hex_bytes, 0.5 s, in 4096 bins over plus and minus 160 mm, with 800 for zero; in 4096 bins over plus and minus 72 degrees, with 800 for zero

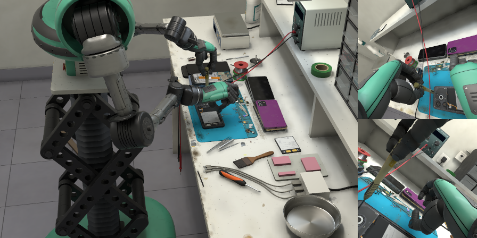R 161 1073 1592, 58 79 19, 75 -62 25, 15, tips 17 26 106, 17 68 108, 7 44 74, -10 40 66, -21 39 59. L 81 993 1670, 6 100 3, -77 7 -63, 7, tips 15 -36 124, 24 -57 125, 6 -57 125, -10 -42 60, -22 -41 54. Base. Camera 1888, -1 58 81, 100 1 0

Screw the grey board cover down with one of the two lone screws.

800800800800800800D818008008008008008008008008008008008008008008007F0802815800800800FFF800800800800800800800800800800800800800800800800800800
